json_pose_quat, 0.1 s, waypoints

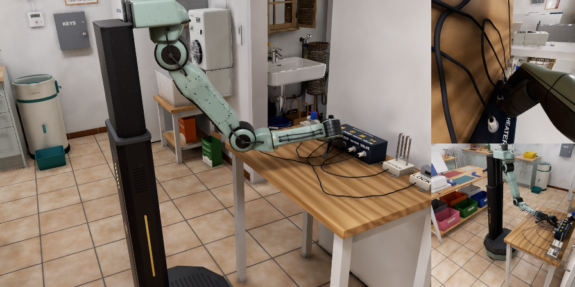R 772 -80 47, 80 8 -59, -8 100 2, 1, tips 17 42 147, 23 69 149, 9 54 76, -14 52 67. Base. Camera -311 -1353 753, 34 86 -39, 92 -38 -5
{"arm": {"position": [0.772, -0.080, 0.047], "rotation": [0.449, -0.031, 0.892, 0.029], "gripper": 0.001, "thumb": [0.017, 0.042, 0.147], "index": [0.023, 0.069, 0.149], "middle": [0.009, 0.054, 0.076], "ring": [-0.014, 0.052, 0.067]}, "base": [0.000, 0.000, 0.000]}

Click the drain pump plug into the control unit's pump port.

{"arm": {"position": [0.785, -0.081, 0.048], "rotation": [0.453, -0.039, 0.890, 0.032], "gripper": 0.000, "thumb": [0.025, 0.080, 0.129], "index": [0.029, 0.031, 0.128], "middle": [0.009, 0.054, 0.075]}}
